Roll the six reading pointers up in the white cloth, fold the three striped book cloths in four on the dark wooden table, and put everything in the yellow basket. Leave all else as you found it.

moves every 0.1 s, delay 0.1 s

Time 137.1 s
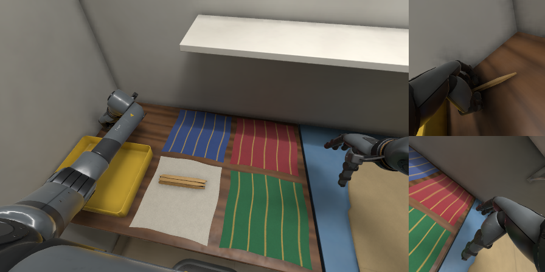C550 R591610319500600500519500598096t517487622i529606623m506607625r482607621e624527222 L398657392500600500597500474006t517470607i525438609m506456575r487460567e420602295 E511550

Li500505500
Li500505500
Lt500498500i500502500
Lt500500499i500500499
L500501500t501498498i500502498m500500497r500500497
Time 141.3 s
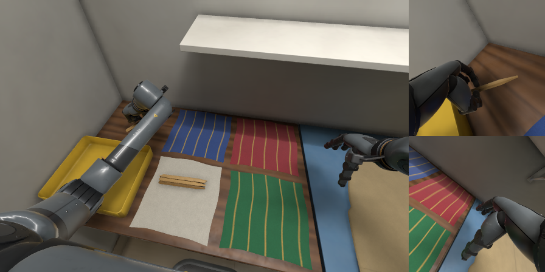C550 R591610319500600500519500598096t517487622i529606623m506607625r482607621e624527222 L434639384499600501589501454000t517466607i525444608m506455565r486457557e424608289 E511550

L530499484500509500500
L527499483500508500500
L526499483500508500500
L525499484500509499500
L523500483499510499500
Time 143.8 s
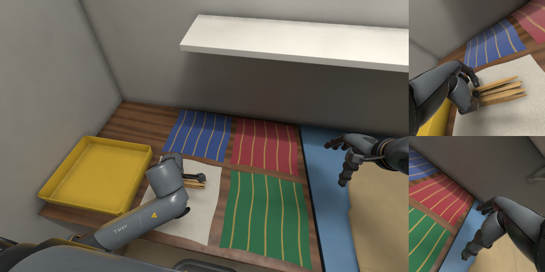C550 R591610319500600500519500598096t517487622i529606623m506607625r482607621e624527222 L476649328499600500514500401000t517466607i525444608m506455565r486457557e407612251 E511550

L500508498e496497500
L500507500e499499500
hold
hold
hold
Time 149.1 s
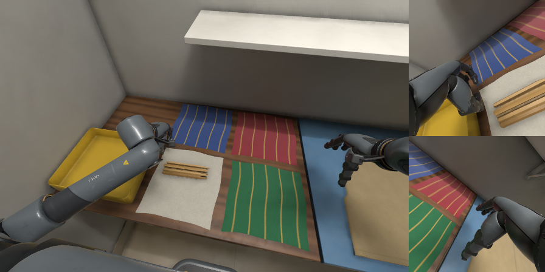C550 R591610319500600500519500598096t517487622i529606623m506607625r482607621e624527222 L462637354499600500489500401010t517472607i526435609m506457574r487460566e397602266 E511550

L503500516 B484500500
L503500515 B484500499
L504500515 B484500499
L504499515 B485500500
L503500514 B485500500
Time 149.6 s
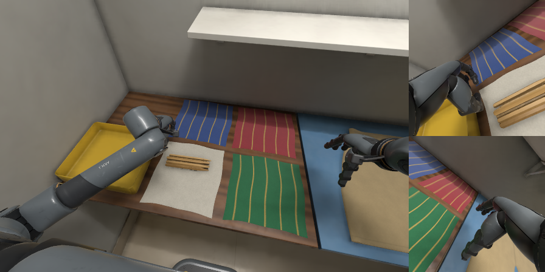C550 R591610319500600500519500598096t517487622i529606623m506607625r482607621e624527222 L464637362499600500490500401010t517472607i526435609m506457574r487460566e400603273 E511550

L502500513 B486500500
L502499512 B487500500
L502500511 B489500500
L502500510 B490500500
L502500509 B492500500
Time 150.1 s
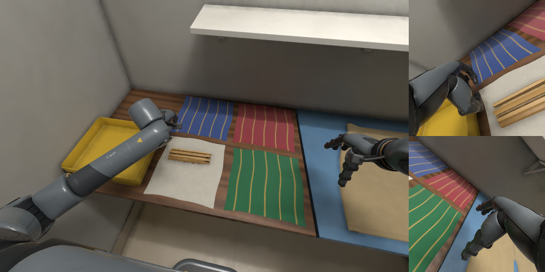C550 R591610319500600500519500598096t517487622i529606623m506607625r482607621e624527222 L465637370499600500490500401010t517472607i526435609m506457574r487460566e404603278 E511550

L502500507 B494500500
L501501505 B495500500
hold
L500499501 B499500500
hold
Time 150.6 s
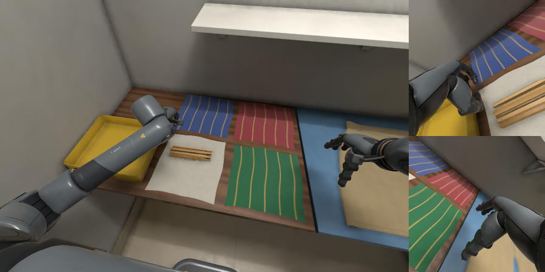C550 R591610319500600500519500598096t517487622i529606623m506607625r482607621e624527222 L466637373499600500490500401010t517472607i526435609m506457574r487460566e405603280 E511550

hold
hold
hold
Lt500501501i500499502m500500501
Lt500506508i501491510m500499510
Lt500519515i502476516m500488531
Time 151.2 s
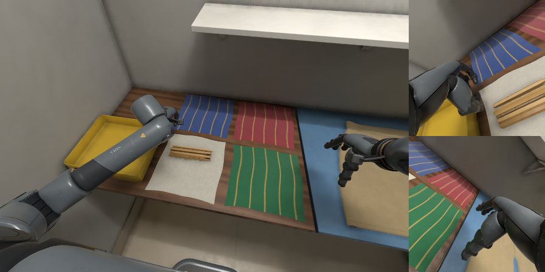C550 R591610319500600500519500598096t517487622i529606623m506607625r482607621e624527222 L466637373499600500490500401010t517472607i526435609m506457575r487460566e405603280 E511550

Lt500530514i503469513m500459546
Lt501532507i503469504m500446539
Lt501523501m500450519
Lm500470503
Lt500505499
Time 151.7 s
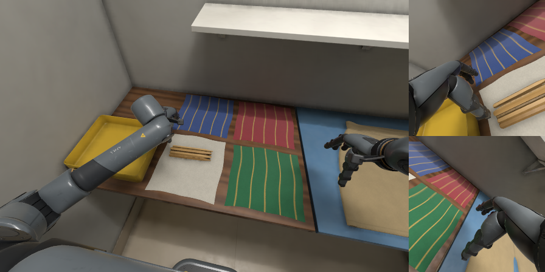C550 R591610319500600500519500598096t517487622i529606623m506607625r482607621e624527222 L466637373499600500490500401091t517508623i529396624m506406626r487460566e405603280 E511550

Lm500495499
hold
Rr500495501
Rr502473499
Rr505441478
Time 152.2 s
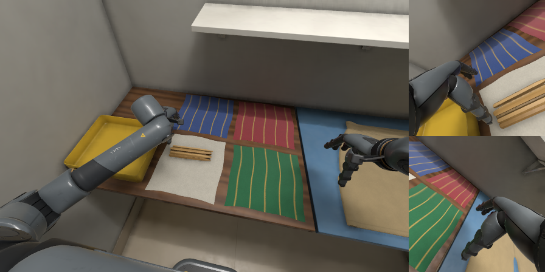C550 R591610319500600500519500598096t517487622i529606623m506607625r482604622e624527222 L466637373499600500490500401096t517513622i529394623m506393624r487460566e405603280 E511550

Rr504441453
Rr502464448
Rr500490466
Rr500501489
Rr500500497
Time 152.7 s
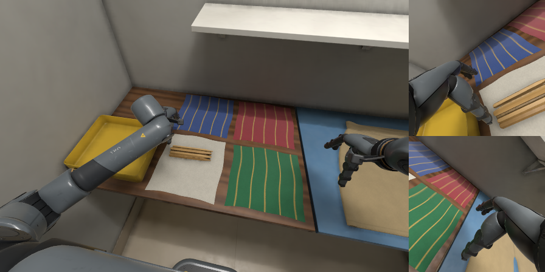C550 R591610319500600500519500598096t517487622i529606623m506607625r487540569e624527222 L466637373499600500490500401096t517513622i529394623m506393624r487460566e405603280 E511550

R499500501t500504501i500496501m500496500 Lt500496501i500504501m500505500
R497500502t500510502i499491501m500490500 Lt500490502i499509501m500511500
R494501505t500511502i499489501m500488500 Lt500489501i499511501m500513500
R490502508t500512501i499488500m500488500 L499501500t500488500i499512500m500513500
R487503510t500511500i499488500m500488500 L499502501t500488500i499512500m500512500
R484504513t500509500i499489500m500488500 L499502501500501500500t499487500i499512500m500512500
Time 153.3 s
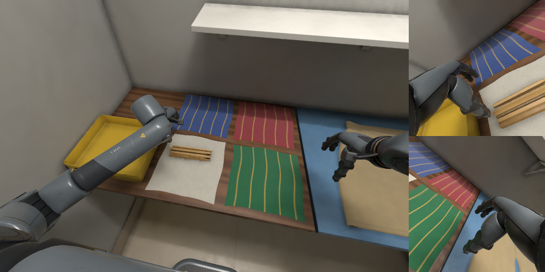C550 R588611321500600500519500598079t517499624i528594625m506595625r487540567e625529225 L466637373499600500490500401078t517501623i528406625m506407624r487460566e405603280 E511550

R480505516t500510500i499488500m500488500 L499502501t499486500i499512500m500512500
R477506518t500511500i499488500m500488500 L498502501t500488500i499512500m500512500
R474507520t500510500i499488500m500488500 L498503501500501500500t500489500i499511500m500511500
R473508520t500509500i500495500m500495500 L498503501t500492500i500505500m500505500
R472508520t500508500i500496500m500495500 L498503501500501500500t500498500i500504500m500504500
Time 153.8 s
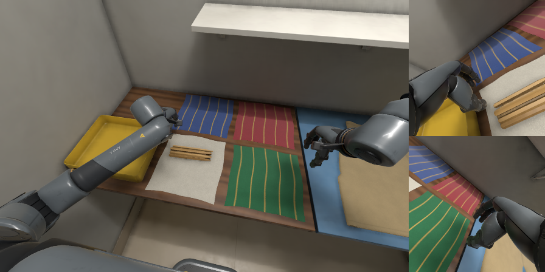C550 R577614330500600500519500598045t517514624i526575625m506576625r487540567e627538240 L465638373499600500488500401041t517483623i526425625m506425624r487460566e405602280 E511550

R472509520t500506499i500495499m500496499r500500499 L498502500t500498500
R471509519t500500499i500498500m500499500 L499502500500501500500i500502500
R472510518t500502500i500498500m500499500 L499503501t500501500
R472511518t501515497i500494499m500493498r500500498 L498503501500501499500t500499500i500501500m500501500
R472511517t499500500i500501500m500499500r500500501 L498503501m500500501
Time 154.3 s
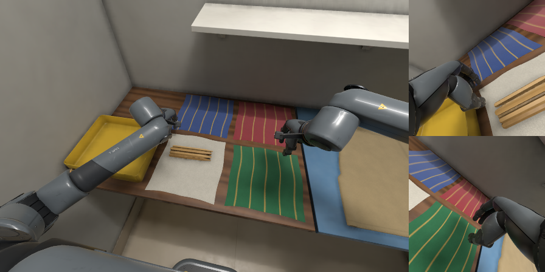C550 R561619340500600500519500598033t517521623i526570625m506572624r487540566e623548259 L464640374499600500487500401033t517479624i526429625m506429624r487460566e404602280 E511550

R472511516501499500500t500498500r500500501e485512528 L498502501500501500500t500498500m500500501
R472511516 L498502501m500499500
R472511516 L498502501m500500499
R472512515500500500500 L498503501500501500500
R472514515 L498503501
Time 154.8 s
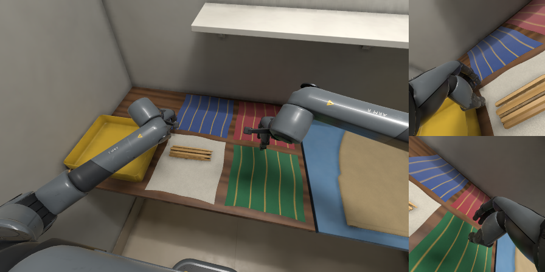C550 R546625349500600500519500598031t517523623i526571625m506570624r487540567e614556274 L463641374500600500485500401032t517478624i526429625m506429625r487460566e404602279 E511550

R472515515 L498503500
R472515514 L499502500500501500500
R472515514 L499502501
R472515513 L499502501
R472516513 L498503501500501500500
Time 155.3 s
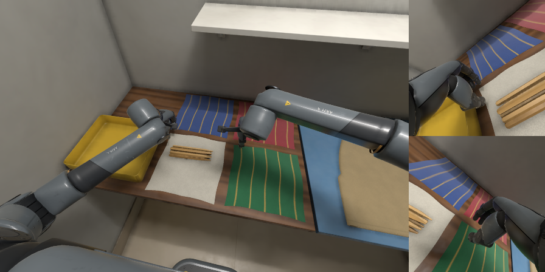C550 R531633357500600500519500598031t517523623i526571625m506571624r487540567e601563286 L462642375500600500483500401032t517478624i526429625m506429624r487460566e403602279 E511550

R474516512 L498503500
R477514510 L498502500
R480512508 L499501501500501499500
R484510506 L500501501
R488508505 L500501500
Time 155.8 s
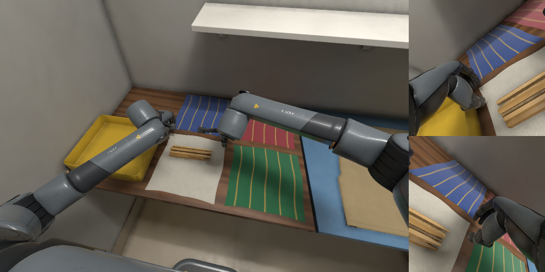C550 R517641363500600500519500598031t517523623i526571625m506571624r487540567e587569293 L462644375500600500482500402032t517478624i526429625m506429624r487460566e403602279 E511550

R492506503
R495503502 L500500500
R498501501
R499500500
hold
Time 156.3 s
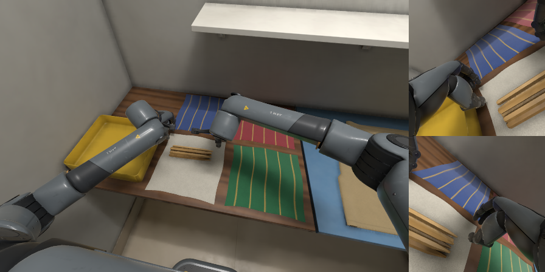C550 R513644365500600500519500598031t517523623i526571625m506571624r487540567e583571295 L461644375500600500482500402032t517478624i526429625m506429624r487460566e403602279 E511550

hold
R500501500 L500501500
R500502500 L500504501
R500504499 L501506501
R500505499 L501507501i500499500
R500506499 L501508502
R500506499 L501509502
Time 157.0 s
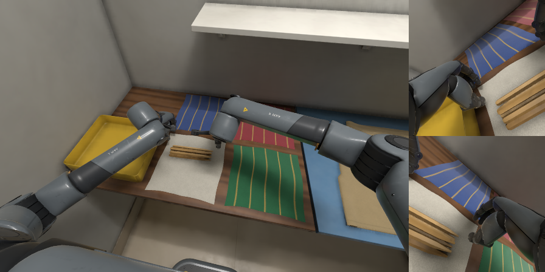C550 R513646365500600500518500598031t517523623i526571625m506571624r487540567e583571295 L462646376500600500482500402032t517478624i526429625m506429624r487460566e404603279 E511550

R500505499 L502508502
R500505499 L501508501501500501500
R500504500 L501506501
R500503500 L501505501
hold
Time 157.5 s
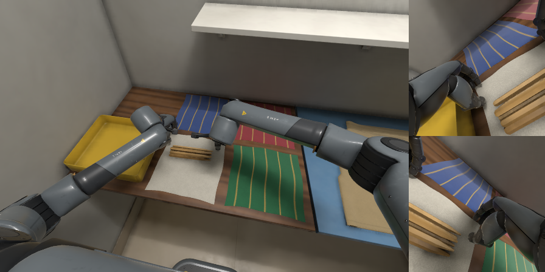C550 R513648365500600500518500598031t517523623i526571625m506571624r487540567e582573295 L462651377499600500481500402032t517478624i526429625m506429624r487460566e405604279 E511550

hold
hold
R500500499
R500502500 L499502499
R500503500 L500503499
R500503500 L500503500
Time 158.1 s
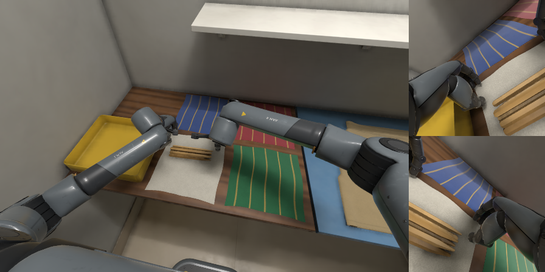C550 R513649365500600500519500598031t517523623i526571625m506571624r487540567e582573295 L462652377499600500481500402032t517478624i526429625m506429624r487460566e406604279 E511550

R500502500 L500502500
R500503500 L500502500
R500503500 L500503500
R500503500 L500503500
R500502500 L500503500
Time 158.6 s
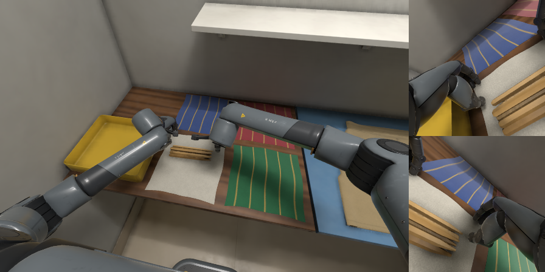C550 R513651365500600500518500598031t517523623i526571625m506571624r487540567e581574295 L462653377499600500481500402032t517478624i526429625m506429624r487460566e406604278 E511550

R500502500 L500503500
R500503500 L500504500
R500503500
R500503500
R500503501 L500503500
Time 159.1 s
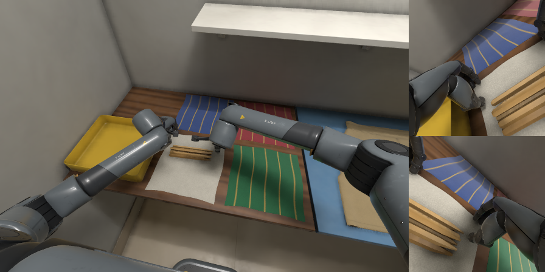C550 R513652365500600500518500598031t517523623i526571625m506571624r487540567e581574295 L462654377499600501481500402032t516478623i526429625m506429624r487460566e406605279 E511550

R500503501
R500504500
Rm500501500 L500504500t501500500
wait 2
Rt500500501
R500504500502500499500m500501501 L500503500501500499500
R500503500503500499500 L500504500
